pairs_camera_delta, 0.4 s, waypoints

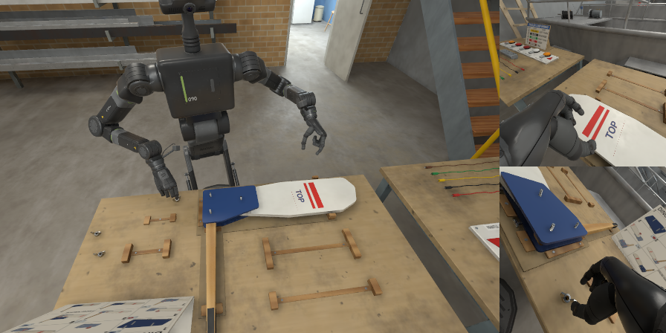R -342 123 1020, 0 72 70, 57 57 -59, 21, tips 15 22 124, 15 72 125, 6 43 74, -10 40 66, -22 39 60. L 272 -76 1003, -32 92 21, -85 -38 37, 32, tips 15 -14 124, 15 -79 125, 6 -44 75, -10 -41 66, -21 -39 60. Base. Camera 863, 0 -71 -70

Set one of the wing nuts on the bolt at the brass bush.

R: position x=+0 y=+1 z=+11 rotation rx=+0.1 ry=+0.0 rz=+0.1 grip=+1 thumb thumb_x=+0 thumb_y=+0 thumb_z=+0 index index_x=+0 index_y=+0 index_z=+0 middle middle_x=+0 middle_y=+0 middle_z=+0 ring ring_x=+0 ring_y=+0 ring_z=+1 little little_x=+0 little_y=+0 little_z=+0 | L: position x=+0 y=+0 z=+0 grip=-1 thumb thumb_x=+1 thumb_y=+0 thumb_z=+0 index index_x=+0 index_y=+0 index_z=+0 middle middle_x=+0 middle_y=+0 middle_z=+0 ring ring_x=+0 ring_y=+0 ring_z=+0 little little_x=+1 little_y=+0 little_z=+0 | base forward=+0 left=+0 turn_left=+0.0
